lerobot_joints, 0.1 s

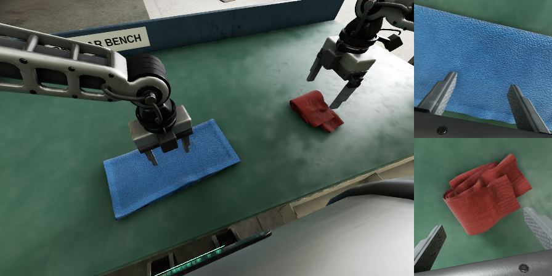R joints 114 85 -118 99 -89 85 -67, 375 -468 310, 0 1 -100, -99 16 0, 108. L joints 102 8 -114 105 -83 66 99, 350 -19 265, 0 0 -100, 10 -99 0, 71. Torso joints 361. Base. Head -20 54. Camera 108 -25 643, 55 -20 -81, -35 -94 0
{"right_j1.pos": 113.7, "right_j2.pos": 85.2, "right_j3.pos": -118.3, "right_j4.pos": 99.4, "right_j5.pos": -88.5, "right_j6.pos": 85.3, "right_j7.pos": -67.4, "right_grip.pos": 98, "left_j1.pos": 102.4, "left_j2.pos": 7.9, "left_j3.pos": -114.0, "left_j4.pos": 104.8, "left_j5.pos": -83.1, "left_j6.pos": 65.7, "left_j7.pos": 98.8, "left_grip.pos": 65, "t1.pos": 361.4, "forward.pos": 0.0, "left.pos": 0.0, "turn_left.pos": 0.0, "pan.pos": -20.2, "tilt.pos": 54.4}

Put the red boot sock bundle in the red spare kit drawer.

{"right_j1.pos": 112.0, "right_j2.pos": 84.8, "right_j3.pos": -118.5, "right_j4.pos": 98.6, "right_j5.pos": -88.7, "right_j6.pos": 83.4, "right_j7.pos": -75.3, "right_grip.pos": 98, "left_j1.pos": 102.0, "left_j2.pos": 7.8, "left_j3.pos": -114.3, "left_j4.pos": 104.6, "left_j5.pos": -83.6, "left_j6.pos": 65.3, "left_j7.pos": 98.9, "left_grip.pos": 65, "t1.pos": 361.5, "forward.pos": 0.0, "left.pos": 0.0, "turn_left.pos": 0.0, "pan.pos": -20.2, "tilt.pos": 54.4}
